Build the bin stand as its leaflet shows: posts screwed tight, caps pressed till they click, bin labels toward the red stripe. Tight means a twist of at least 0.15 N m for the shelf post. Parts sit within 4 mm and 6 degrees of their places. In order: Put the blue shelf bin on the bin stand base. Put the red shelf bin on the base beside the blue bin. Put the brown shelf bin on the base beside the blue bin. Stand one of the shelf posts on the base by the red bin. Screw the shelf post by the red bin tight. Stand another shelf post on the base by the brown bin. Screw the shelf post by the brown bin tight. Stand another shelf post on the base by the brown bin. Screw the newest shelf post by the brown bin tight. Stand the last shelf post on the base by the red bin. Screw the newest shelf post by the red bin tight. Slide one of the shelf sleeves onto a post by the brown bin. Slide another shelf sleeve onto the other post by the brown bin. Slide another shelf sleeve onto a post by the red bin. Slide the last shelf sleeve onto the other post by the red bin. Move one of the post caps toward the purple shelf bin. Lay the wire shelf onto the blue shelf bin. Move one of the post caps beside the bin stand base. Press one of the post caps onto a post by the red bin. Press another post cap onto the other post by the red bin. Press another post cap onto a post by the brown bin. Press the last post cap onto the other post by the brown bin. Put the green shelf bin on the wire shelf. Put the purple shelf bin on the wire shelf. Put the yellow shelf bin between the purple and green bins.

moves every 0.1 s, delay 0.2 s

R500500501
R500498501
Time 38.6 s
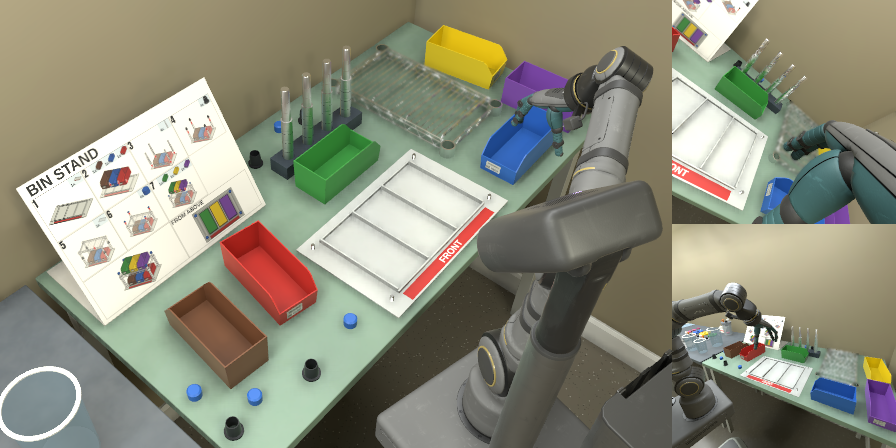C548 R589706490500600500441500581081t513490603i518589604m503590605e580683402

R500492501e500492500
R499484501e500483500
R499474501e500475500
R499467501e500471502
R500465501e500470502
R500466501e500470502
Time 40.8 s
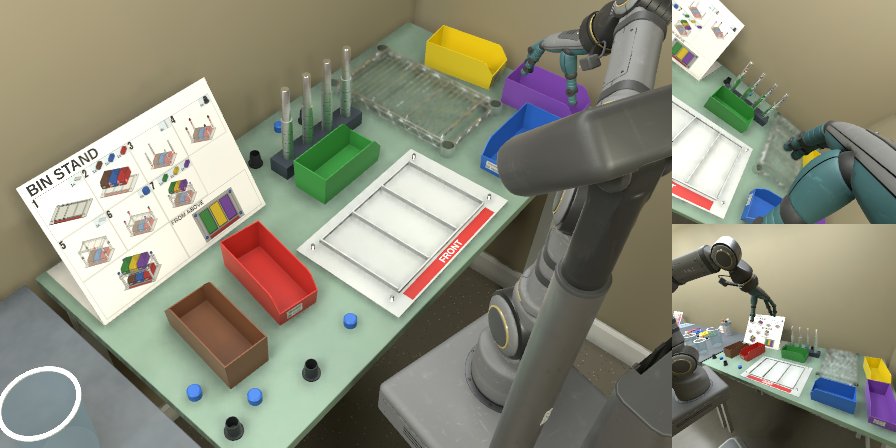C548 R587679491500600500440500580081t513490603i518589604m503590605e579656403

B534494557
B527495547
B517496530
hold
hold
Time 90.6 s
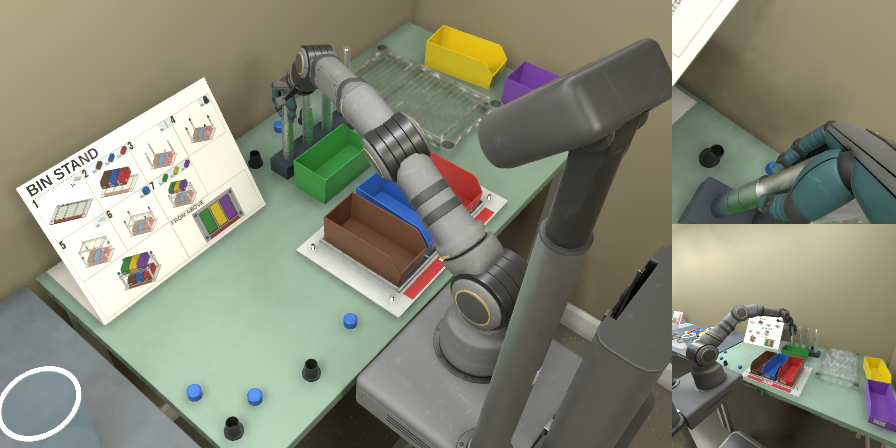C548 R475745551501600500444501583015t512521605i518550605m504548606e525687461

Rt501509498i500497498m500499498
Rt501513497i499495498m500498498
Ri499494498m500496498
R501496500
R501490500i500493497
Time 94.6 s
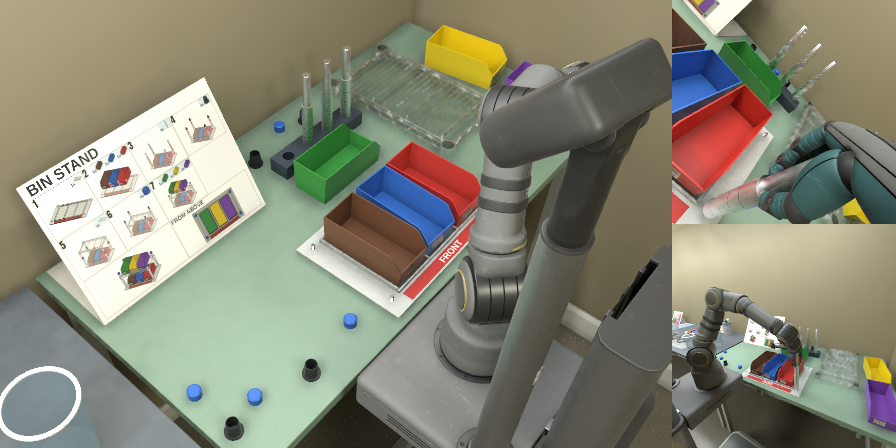C548 R585740525500600501425499566012t513523604i518549605m504547605e564664450

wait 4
R499499500
hold
hold
R500499500
R501498500
R502499500
R502500501
R501502501
R500502501
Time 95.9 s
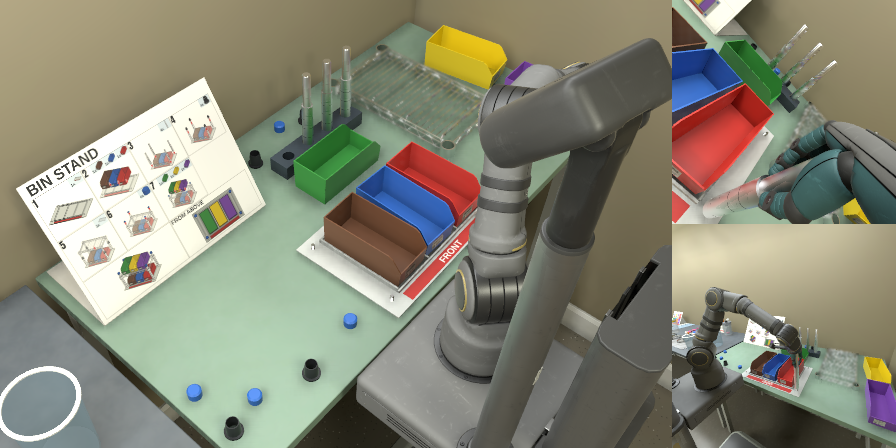C548 R585740525500600501425499566012t513523604i518549605m503547605e564664451

R499502500
R499502500
R499503500
R499504501
R498504501
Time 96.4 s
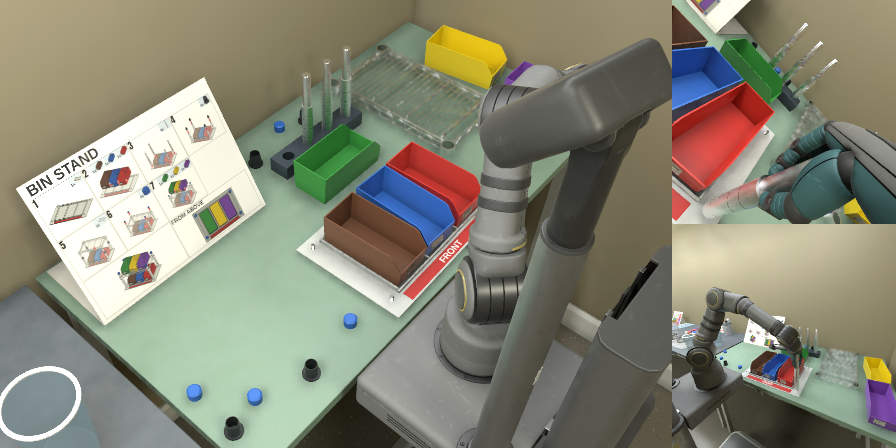C548 R585741525500600501425499566012t513523604i518549605m503547605e564664451

R497504501
R497504501
R497504501
R497503501
hold
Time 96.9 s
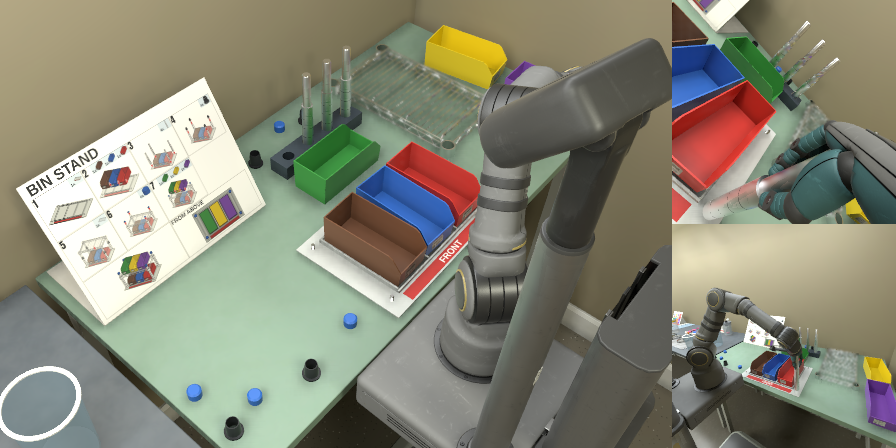C548 R585743525500600501425499566012t513523604i518549605m503547605e564665452

hold
hold
hold
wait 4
R499499500500507500500t501512497i499493498
R499498500499516500500t501513496i499492497m500495498
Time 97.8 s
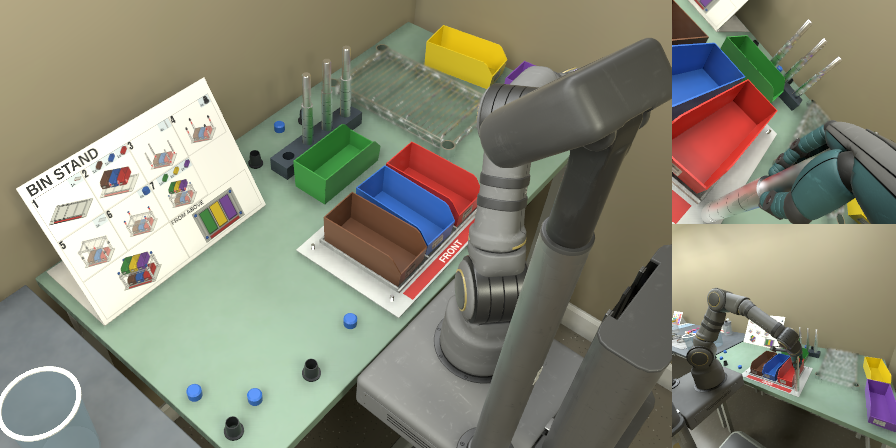C548 R584744525500600500425500566012t512524604i518549605m503548605e564665452

R500498500499533500500
R500498500499549500500
R500499500500559500500t503513496
R500499499500563500500
R500499499501561500500
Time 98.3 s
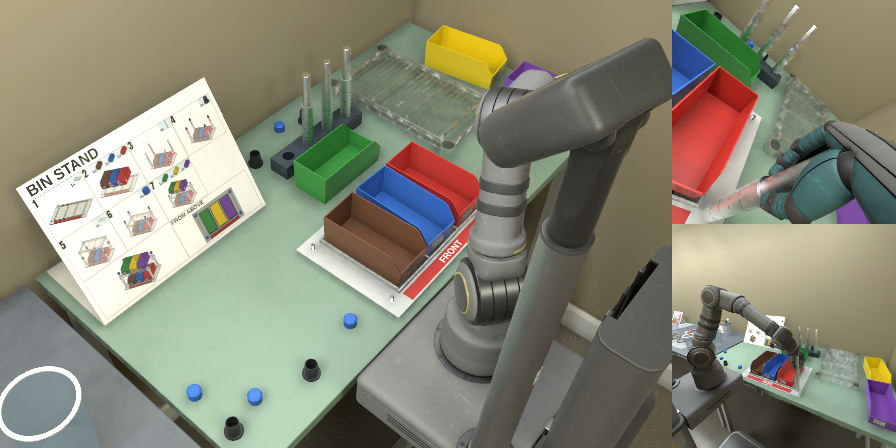C548 R584744525500600499452501588012t511524604i518549605m503548605e562662447

R500499500501557499500
R500500500501554499500t503511497i499490497m501493497e463502495
R500500500501556499500
R500498500502561499500e405534520
R500497500501566498500
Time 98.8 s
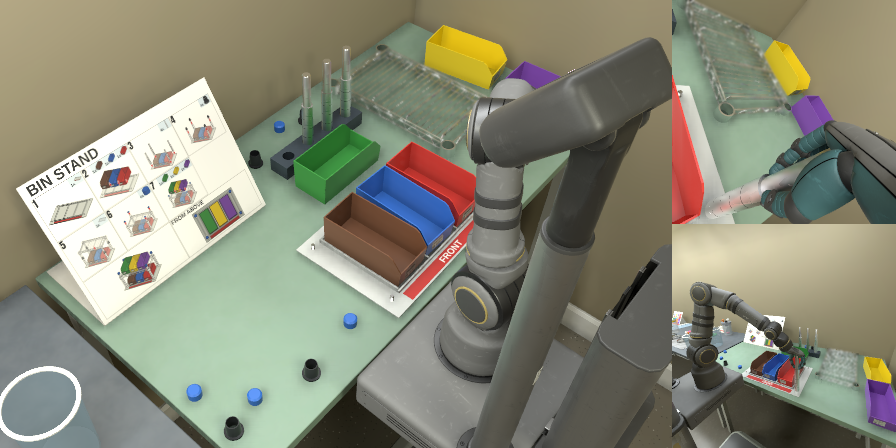C548 R585744525499600498529503596011t512525604i518550605m503548606e557658436

R500497500501569497500
R499497500501570497500
R499498499501570498500
R499498499500570498500
R499499499500570499500
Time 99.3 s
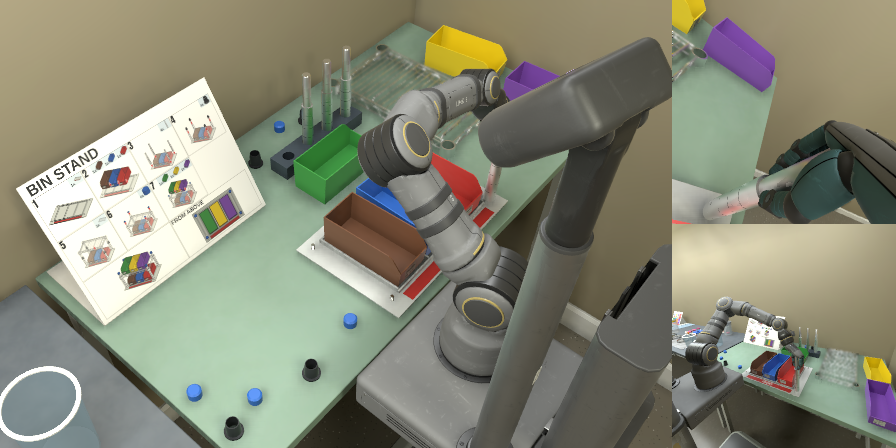C548 R585744525499600499592502538012t513524604i518550605m503548605e523677447

R499499499499570499500
R499499498499570499500
R499499499499570499500
R499498499499566500500
R499498499499549500500
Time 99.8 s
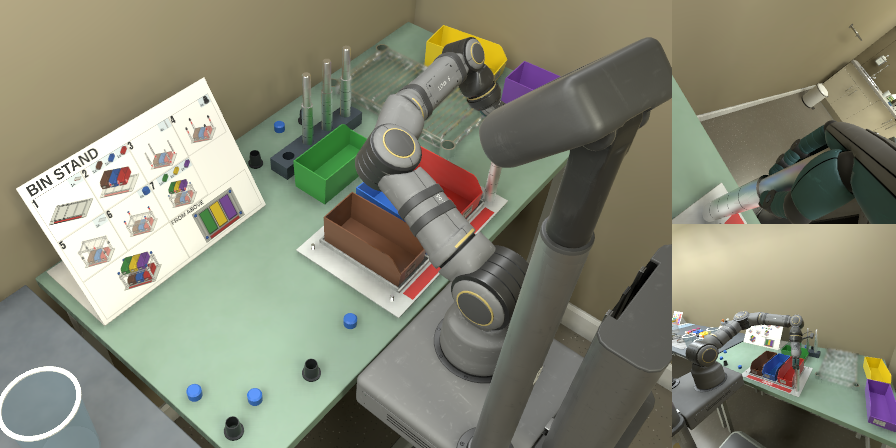C548 R585744525500600500586500448012t513524604i518550605m503548606e522697465

R499498499t500512496
hold
hold
hold
hold
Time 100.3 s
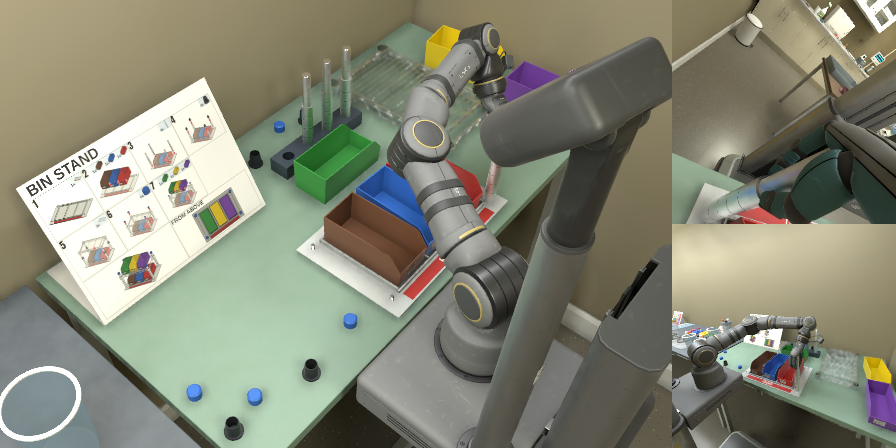C548 R585744525500600500549500413012t512524604i518549605m503547605e535702476

R498494500500494500500t501510498i500493498m500496498
R498491501500487500500t500503499i500498499m500499499
R498490501500475500500t500499500i500501500m500501500e480494487
R499492501500464500500t500498500i499501500m500501500
R499495501500449500500t500497500i499501500m500502500
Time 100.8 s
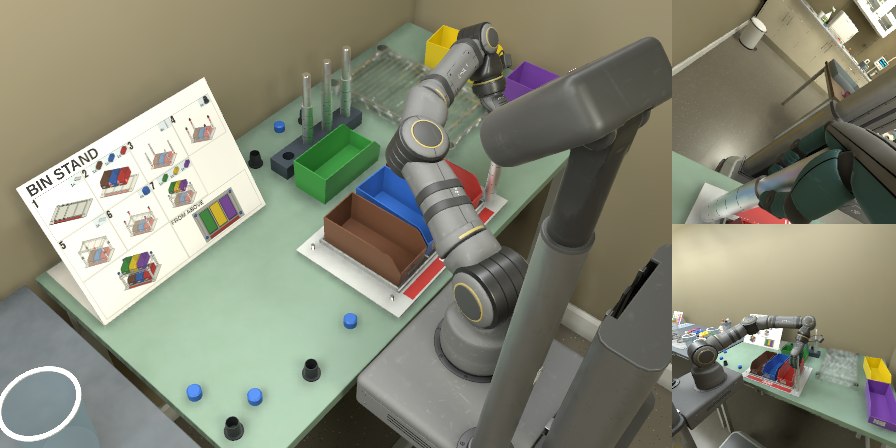C548 R585743525500600500554500416013t513524604i518551606m503548605e535701475

R500498501500437500500t500497500i500501499m500502500
R500498501500428500500t500495500i500505499m500507499
R500499500500424500500t500497500i500506499m501510499e472460444
R499499500500422499500t500500501m501510499
R500500499500422499500i500502500m500504500
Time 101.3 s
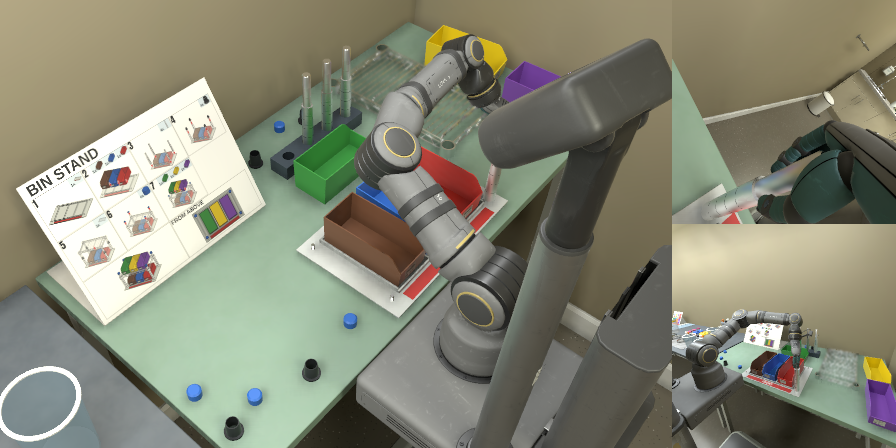C548 R585741525499600500596501473022t512520604i518555605m503553605e522694463

R500500499500422499500t500502500
R500502499500423499500
R499503499501429499500m500499500
R499503499501435499500
R498501500501441500500e588469477
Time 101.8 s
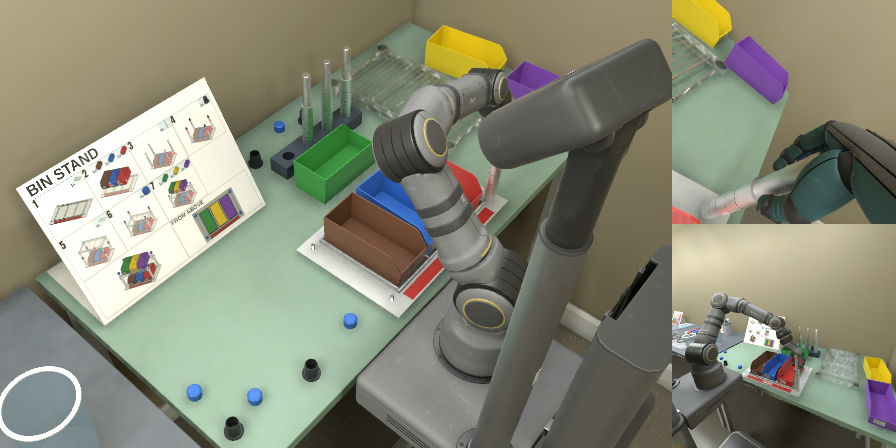C548 R585741525499600498573502568025t513521604i517559605m503559605e528671443

R499497501502445500500
R499494501502447500500
R499494502502446500500
R499496502502439501500
R499498503502431502500
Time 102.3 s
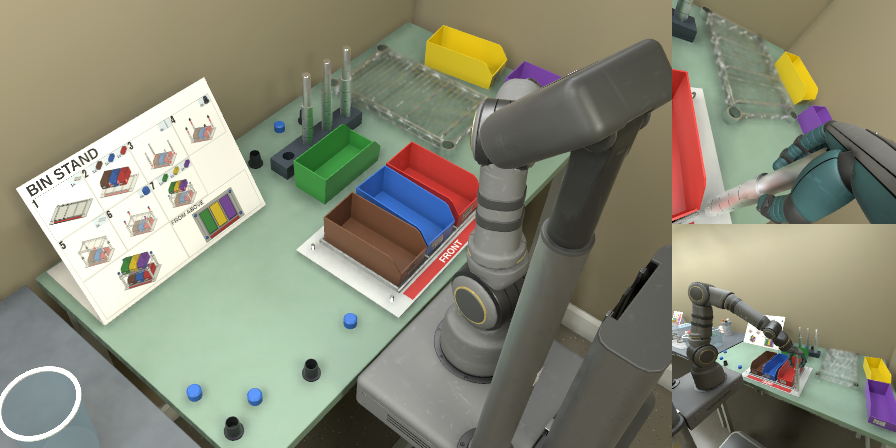C548 R585742524500600497505503600025t513521604i517558605m503559605e558658435

R499499502502426502500
R499499502501423502500
R499500500501423502500
R499501499499422502500
R500501498499423502500
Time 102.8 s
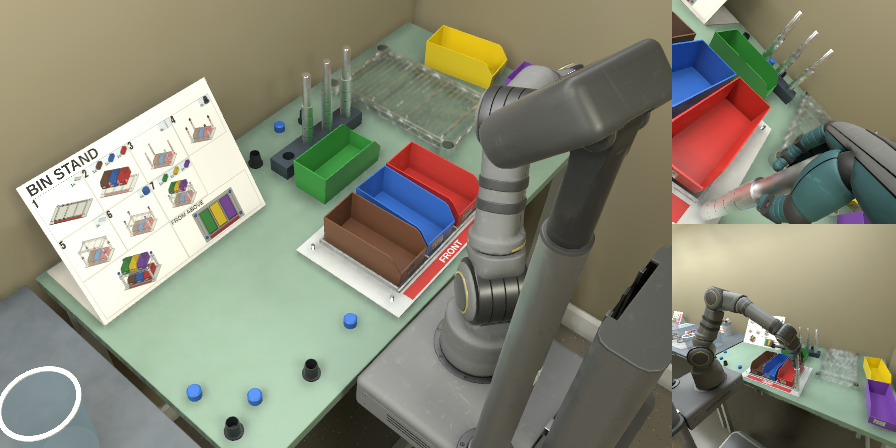C548 R584741525502600500423502564025t513521604i517558605m503559605e563663450

R500501499498423502500
R500501499499423502500
R500501499499430501500e513538530
R500501499499451501500
R500500500
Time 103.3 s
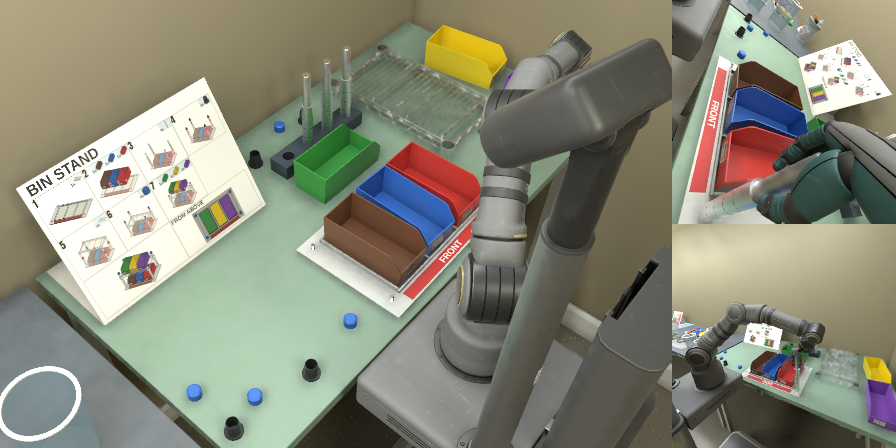C548 R584741525500600500406500466025t513521604i517558605m503559605e570679468

hold
hold
hold
hold
Rt500503500i500497500m500497500
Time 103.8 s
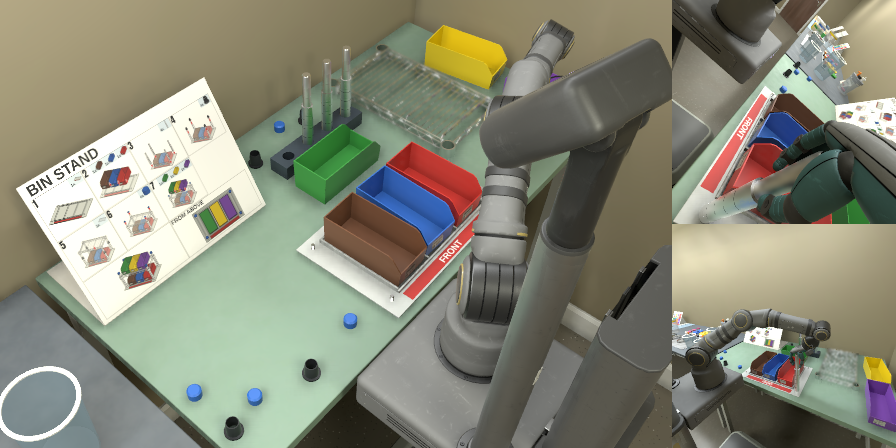C548 R584741525500600499422499437025t513521604i517558605m503559605e572685473

Rt500504500i500496500m500496500
Ri500496500m500496500
Rt500504500i500496500m500496500
Rt500498500i500496500m500496500
Rt500498500i500496500m500496500
Ri500495500m500495500
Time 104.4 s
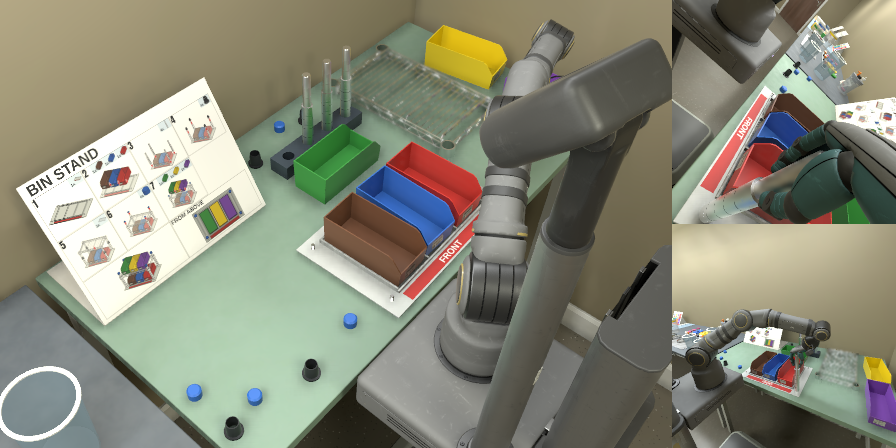C548 R584741525500600499422499437017t513524604i517554605m504554605e572685473

Ri500499500m500495500
Ri500501500m500495500
Rt500501500i500499500m500499500
Rt501506499i500495499m500499499
Rt501509498i500492498m500498498
R500500500500507500500t501507499i500494498m500498499
